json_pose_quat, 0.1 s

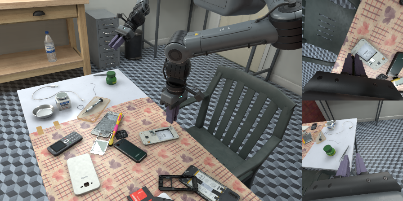R 455 -264 120, 77 28 -57, 35 -94 0, 22. L 409 315 50, 0 0 -100, 92 39 0, 10. Base. Camera 782 882 579, -37 -74 -56, -91 41 5
{"right": {"position": [0.455, -0.264, 0.120], "rotation": [0.081, -0.873, -0.158, -0.454], "gripper": 0.022}, "left": {"position": [0.409, 0.315, 0.050], "rotation": [0.000, 0.554, 0.833, -0.001], "gripper": 0.010}, "base": [0.000, 0.000, 0.000]}

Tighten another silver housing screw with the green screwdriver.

{"right": {"position": [0.454, -0.265, 0.120], "rotation": [0.081, -0.873, -0.159, -0.454]}, "left": {"position": [0.408, 0.314, 0.047], "rotation": [0.000, 0.747, 0.664, -0.002], "gripper": 0.000}}
